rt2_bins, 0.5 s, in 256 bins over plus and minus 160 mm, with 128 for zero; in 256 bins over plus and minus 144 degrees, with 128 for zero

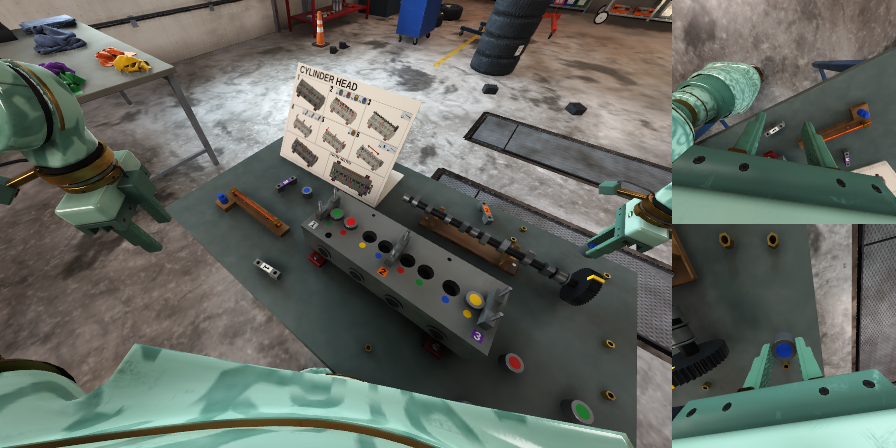R 498 -565 64, 0 1 -100, 86 -51 0, 32. L 303 345 216, 0 -1 -100, 94 34 0, 51. Base. Camera 134 11 529, 59 9 -80, 15 -99 0

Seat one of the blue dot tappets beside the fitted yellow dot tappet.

0 128 128 128 128 128 128 255 128 128 128 128 128 128 138 128 128 126
